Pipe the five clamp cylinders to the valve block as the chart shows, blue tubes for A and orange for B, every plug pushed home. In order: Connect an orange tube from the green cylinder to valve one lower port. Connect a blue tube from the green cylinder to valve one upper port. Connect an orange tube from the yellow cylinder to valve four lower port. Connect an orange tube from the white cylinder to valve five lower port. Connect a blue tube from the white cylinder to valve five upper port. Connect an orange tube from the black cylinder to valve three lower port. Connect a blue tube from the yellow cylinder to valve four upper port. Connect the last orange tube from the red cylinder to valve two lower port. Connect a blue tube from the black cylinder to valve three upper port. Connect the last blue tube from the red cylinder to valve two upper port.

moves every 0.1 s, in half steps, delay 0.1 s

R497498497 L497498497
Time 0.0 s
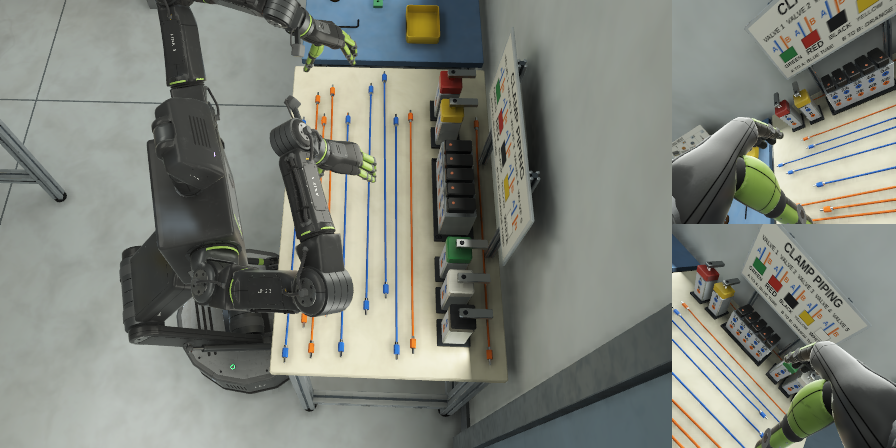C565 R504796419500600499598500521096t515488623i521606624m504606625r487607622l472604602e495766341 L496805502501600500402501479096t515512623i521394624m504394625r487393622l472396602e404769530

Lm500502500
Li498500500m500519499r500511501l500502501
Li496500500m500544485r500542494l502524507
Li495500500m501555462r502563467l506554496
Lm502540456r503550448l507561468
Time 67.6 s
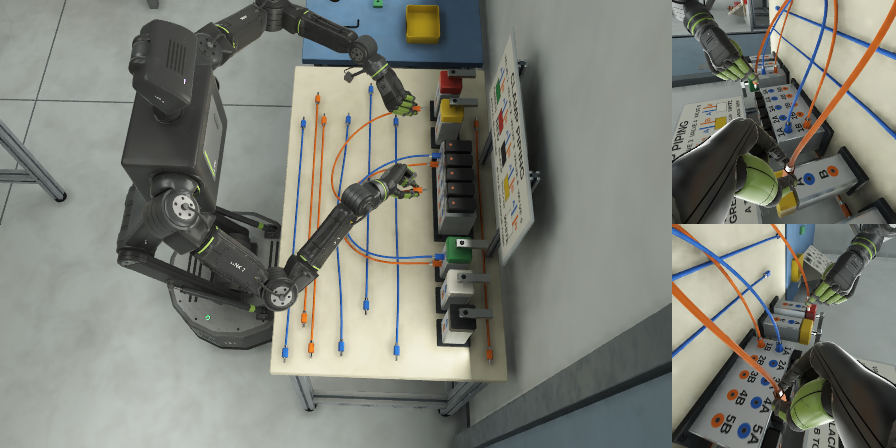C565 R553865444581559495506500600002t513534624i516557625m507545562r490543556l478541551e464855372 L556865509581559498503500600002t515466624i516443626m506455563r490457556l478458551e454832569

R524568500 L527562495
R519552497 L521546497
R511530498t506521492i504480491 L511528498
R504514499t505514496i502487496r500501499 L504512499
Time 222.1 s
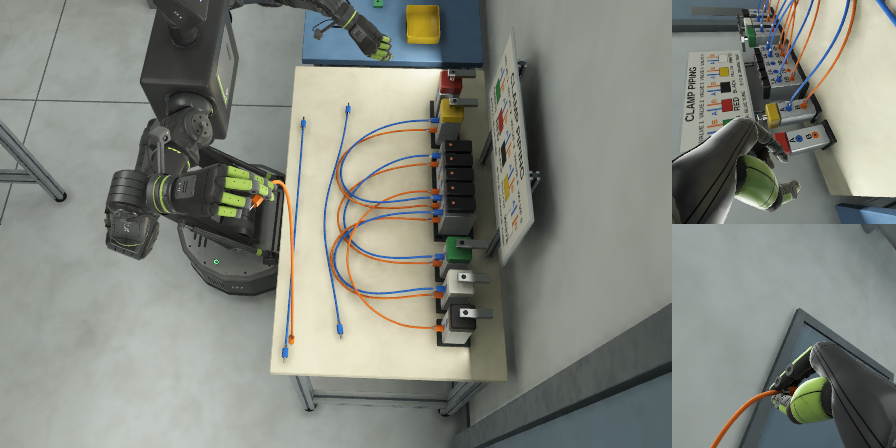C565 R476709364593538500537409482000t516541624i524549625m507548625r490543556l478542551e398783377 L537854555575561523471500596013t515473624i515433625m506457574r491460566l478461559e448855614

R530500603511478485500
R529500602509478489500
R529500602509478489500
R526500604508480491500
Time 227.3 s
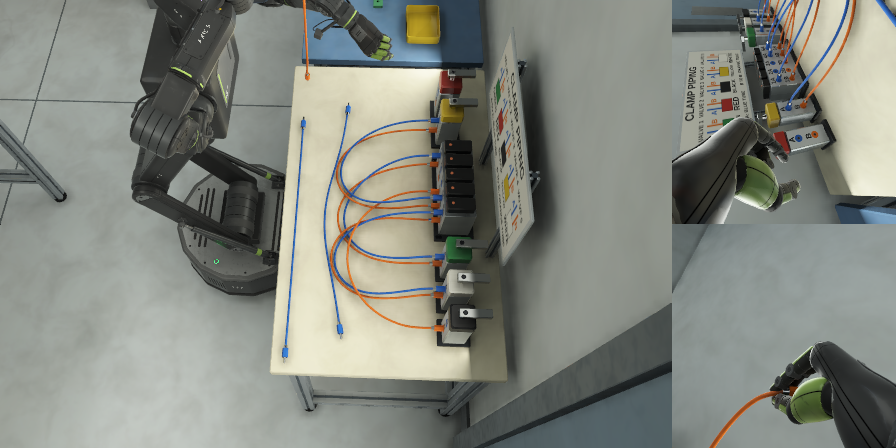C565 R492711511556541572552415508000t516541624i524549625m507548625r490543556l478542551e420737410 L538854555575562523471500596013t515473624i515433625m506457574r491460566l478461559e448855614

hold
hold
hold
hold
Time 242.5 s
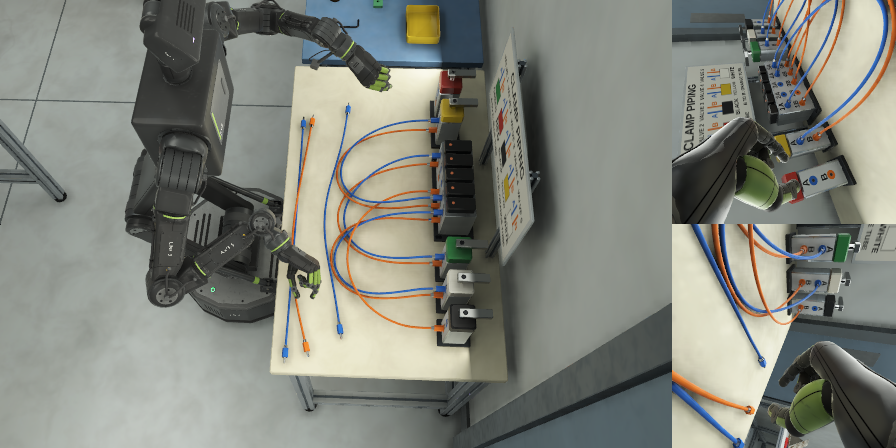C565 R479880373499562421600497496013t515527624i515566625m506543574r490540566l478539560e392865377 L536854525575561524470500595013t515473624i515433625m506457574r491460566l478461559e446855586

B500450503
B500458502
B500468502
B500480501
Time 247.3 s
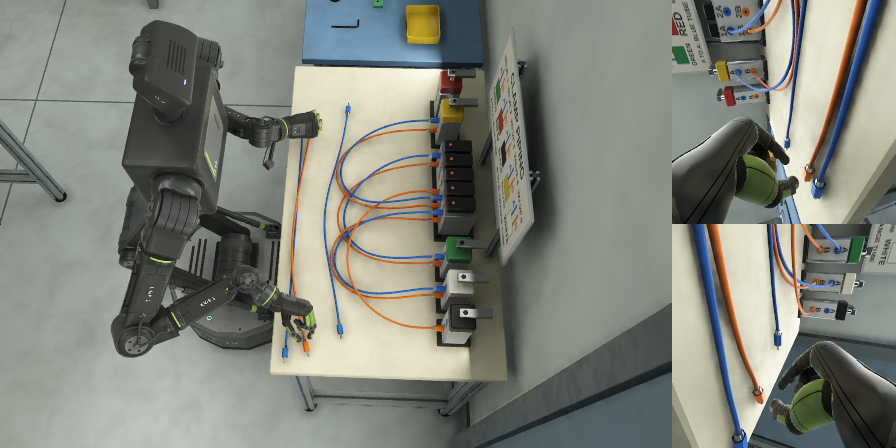C565 R478894351521561424597497524005t515532623i516561624m506543573r490540565l479539559e380854344 L480894516514561578401503515006t515468624i515437625m506457574r491460566l479461559e389877527

R501532504t501505499i501495499m500500499r500500499l500500499 L500532497t500499500i500502500m500500501r500500501l501500500
R501518502t499495501i499504501m500500502r500500501l500500501 L501520504t500503501i500498501m500500501
Rt500497501i499504501 L499508508t500509501i499492501l500500501
Rt500495502 L499502508t500510500i499491500
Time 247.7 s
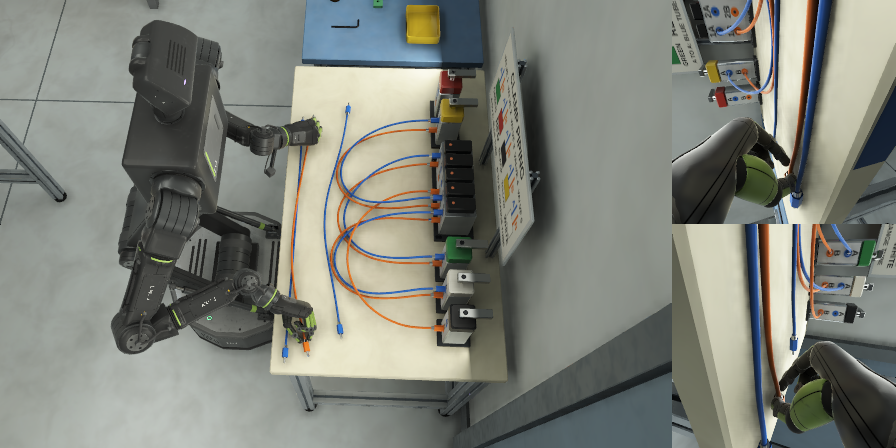C565 R479898351521561424597497524005t515532623i516561625m506543574r490540566l478539559e379856346 L480898516513561578401503514006t515468624i515437626m506457575r491460566l479461559e388876527

R500500500 L501500510t501509500
L502500517t501507500i500496500
Rt501498501 L503500521
L504500520
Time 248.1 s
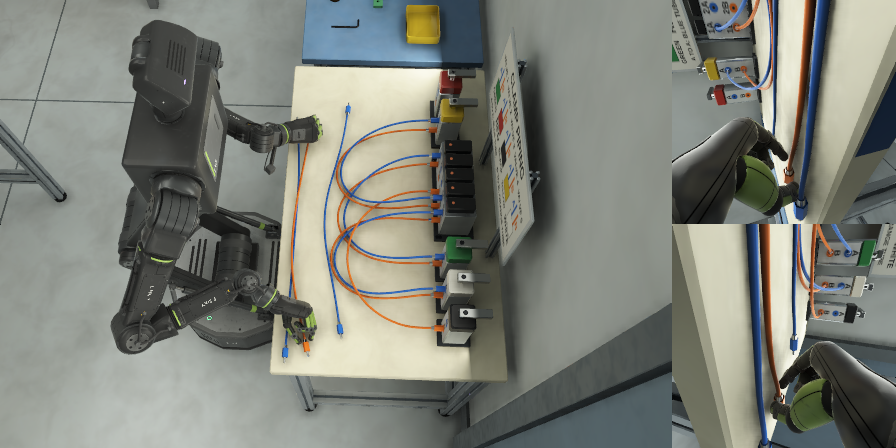C565 R478898351521561424597497524008t514531625i515563625m506543575r490540566l478539560e379855346 L480898519513561578401503514018t514477624i515431625m506457575r491460566l478461560e388875529

Rt502498500 L504500517
Lt502501501
hold
R501500502t503499500
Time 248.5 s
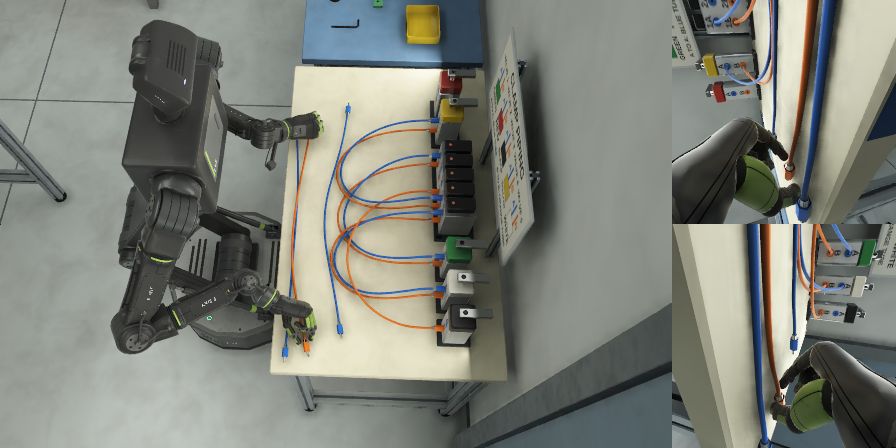C565 R478899351521561424597497524008t514530624i515563625m506543575r490540566l478539560e379855346 L480898521513561578401503514019t514478624i515430625m506457575r491460566l478461560e388875531

Lt502500500
Rt502504500i500495500
L504500502
R503498500t501505500i500495500 L506500500t503499500
Rt501505500i501495500
Rt501504500i501495500 Lt503498500
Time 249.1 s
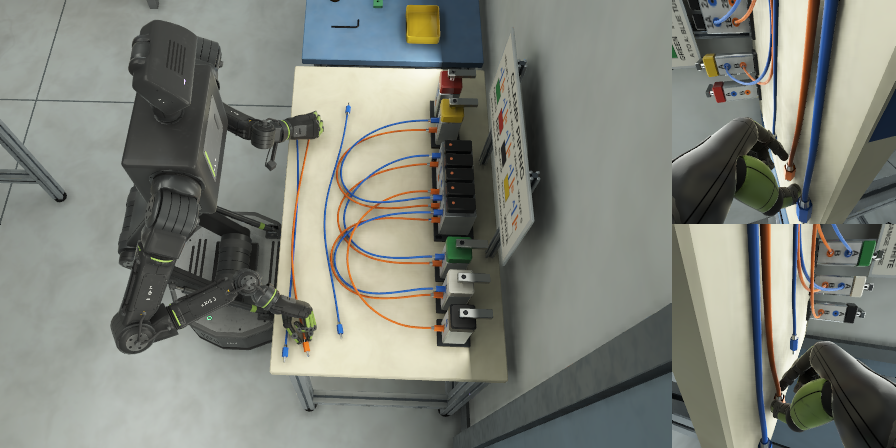C565 R478898351521561424597497524002t514534624i516558626m506543575r490540566l478539560e379855346 L480898521513561578401503514020t514478624i515430625m506457575r491460566l478461560e388875531

Rt501504500i501494500
R501498502498500501500t501502499i501496499 Lt503497500
R503496500496500514500t501507498i501493497m500500498r500500498l501500499
R505494503492500528500m500500497r500500497l501500497 Lt503497500
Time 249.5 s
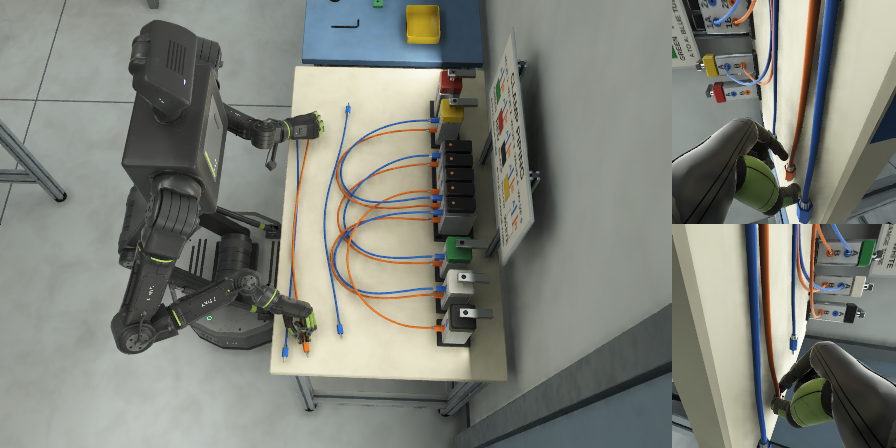C565 R478898351521561424597497524000t515535625i516556627m506543575r490540566l478539560e379855346 L480898521513561578401503514019t515478624i515430625m506457575r491460566l478461560e388875531

R508492503492500533500m500500497
R507492502490500535500m500500497r500500497l500500497
R507494502490500535500m500500497r500500497
R505496503492500536500t501507498i501492498m500500497l500501498
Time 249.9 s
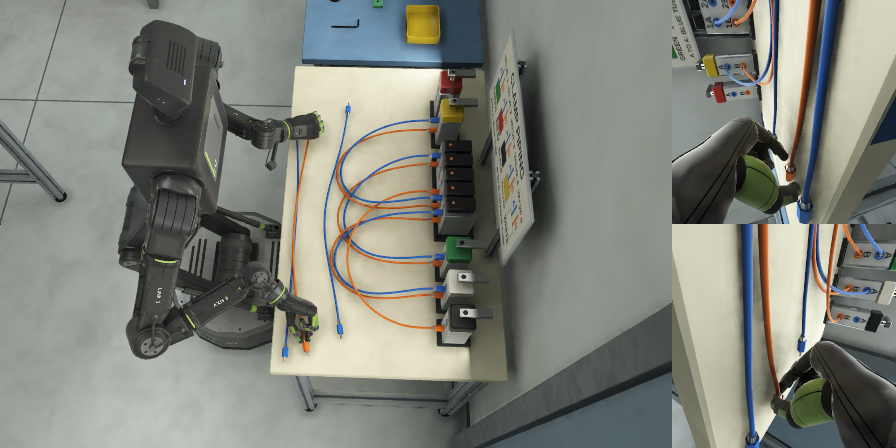C565 R479897351505559419594524524000t515536624i516556626m506544571r490540562l479539556e392859343 L481898521513561578401503514018t515476625i515430625m506457575r491460566l478461560e388875531

R505494503492500536500t501506498i501493498m500500497r500501498
R504494502492500531500l500501499
R504496502496500520500r500501499
hold
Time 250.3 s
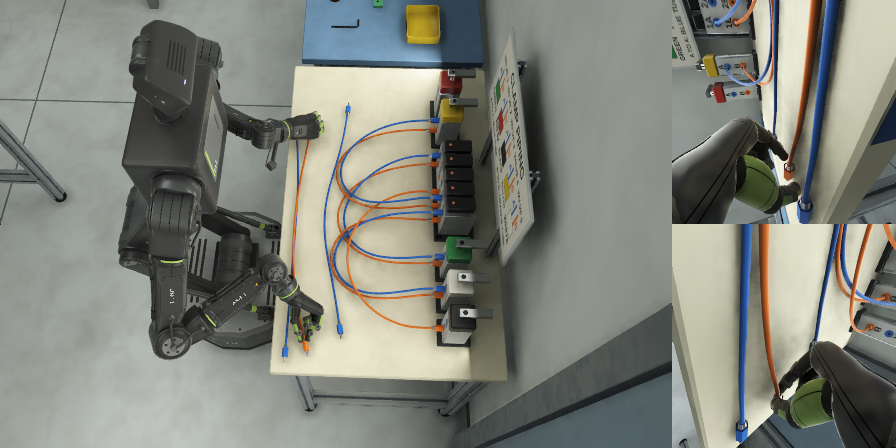C565 R479896351492554416585547522000t515535624i516555626m506544567r490541560l478540554e402862344 L481898521513561578401503514018t515476625i515430625m506457575r491460566l478461560e388875531

hold
hold
hold
L501502502499500498500t501494500i500505500
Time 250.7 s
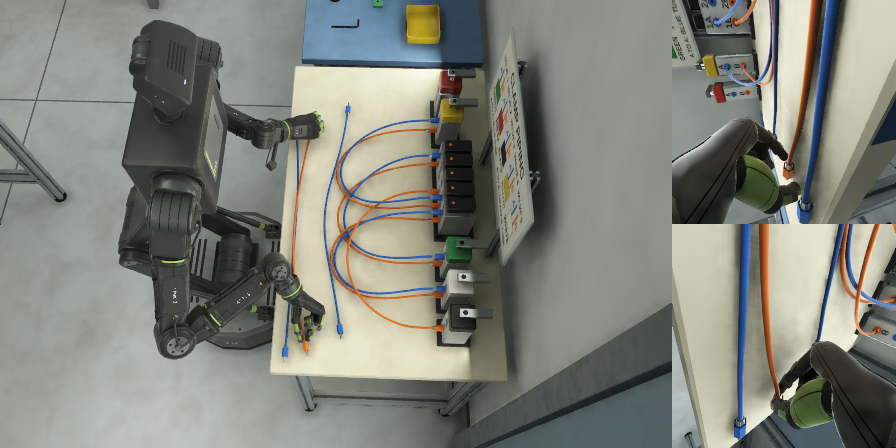C565 R479896351491554416585548522000t515535624i516555626m506544567r490541560l478540554e403862344 L481898521513561578401503514017t515476625i515430625m506457575r491460566l478461560e388875531

Rt501507498 L504502502499500496500t500494500
Rm500500499l500500499 Li500505500
L501500502t501495500i500505500
Lt501495500i500505500
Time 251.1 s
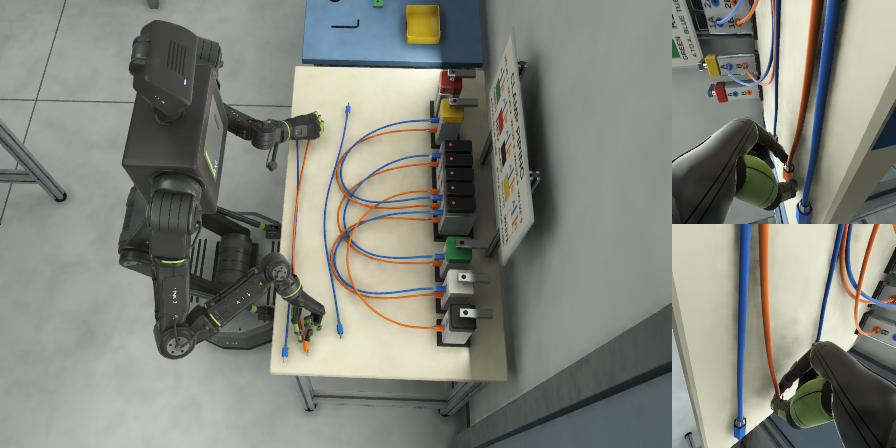C565 R479896351491554416585548522000t515535624i516555626m506544567r490541560l478540554e403862344 L481898521514561578401505514010t514471625i515435625m506457575r491460566l478461560e388875531

Lt501495500i500505500
Lt501494500i500505500
Rr500501499 Lt501494500i501506500
R501502502t500503499i500498499m500500501r500500501l501500501 Lt502497499i501504499m500500499
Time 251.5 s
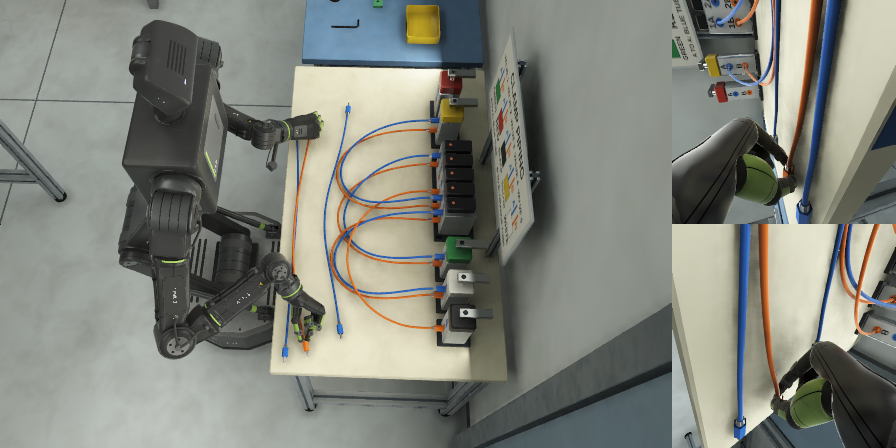C565 R479896351491554416585548522000t515535624i516555626m506544567r490541559l478540553e402862344 L481898521515561578401505514003t514466625i515440626m506457575r491460566l478461560e388875531

Rt500497500i499506500m500500505r500500502l501499504 Lt502493497i502508497m500500498r499500498l500500498
R498502501500500497500t500492500i499511500r500497504l500499503 Li501508497m500500497r500500497l501500497
R498502501502500493500t500492500i499511500m500500503r500499506 Li500505498m500500497r500500497
R497502500504502483500m500500502l500500502 Lt501494498m500500497r500500497l501499497
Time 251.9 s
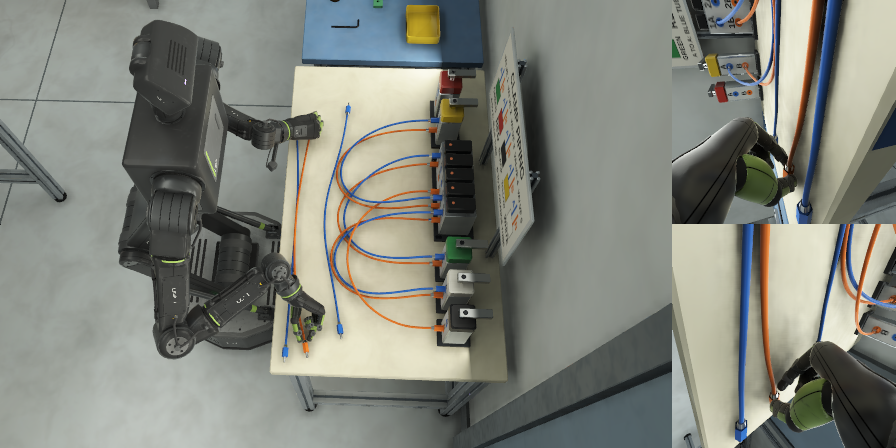C565 R479897352492554416585547522008t515530624i515562626m506544571r490540562l478539557e402862344 L481898521515561578401505514002t514466624i516442626m506456572r490460564l479461558e388875531

R497500500507500471500m500500502r500500502 Lm500500497r500500497
R498500494508500467500m500500502r500500501 Lm500500497r500500497l500500498
R499500490510500465500i499504500m500500502l500500502 Li501506498m500500497r500499498l500500498
R501500486510500465500
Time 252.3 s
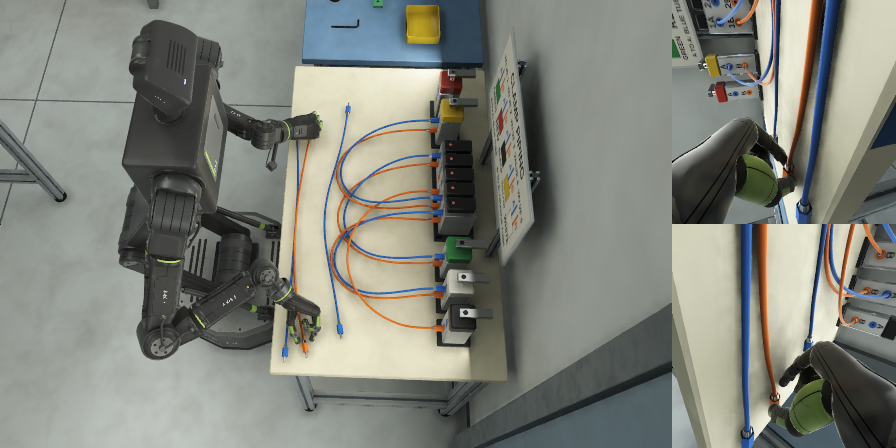C565 R479897351503559419593527523014t515527624i515567625m507544573r490540566l479539558e394859343 L481898521514561578401505514002t514466624i516441625m507456569r490460561l479460555e388875531

R501502486507500468500i500500499
R501502489507498471500i500499500e457480500 Lm500500499r499499499l500499499
R498504491508498475500t500505500i500496500
R499504493504500483500
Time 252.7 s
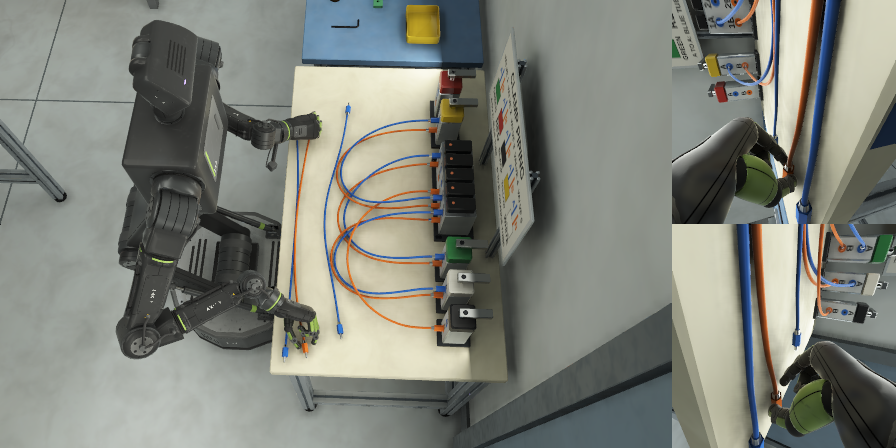C565 R479898348518561423597503525014t515527624i515567625m507544575r490540566l478539560e383854343 L481898521515561578401505514002t514466624i516441625m507456567r490459559l479459553e388875531

R502502496501500492500i500496500
Rt500504500i500496500
Rt500504500i500496500
R501500502t501504500i501496500 L501500502
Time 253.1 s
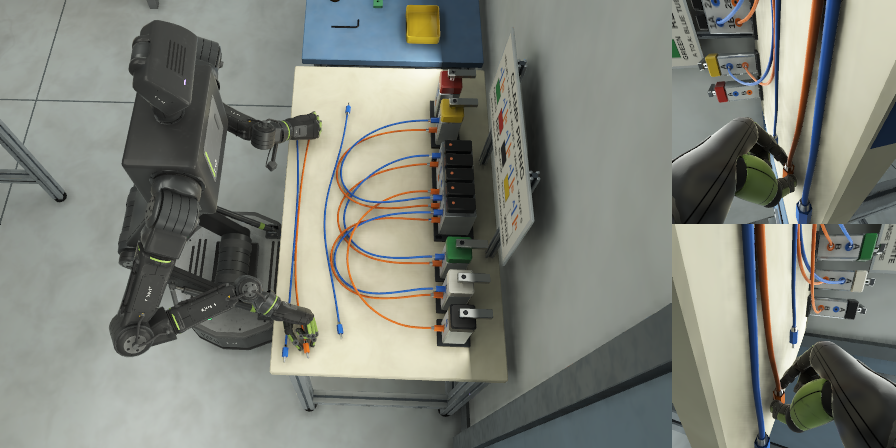C565 R479898347522561424597497525006t514532624i515562625m507544574r490540566l478539560e379853344 L481898521515561578401505514002t514466624i516441625m507456567r490459559l478459553e388875531

Rt501504500i501496500
Rt501500500i500499500
Rt501505498i500495498m500500499r500500499l501500499
Rt501509497i501491497m500500497r500500497l501500497
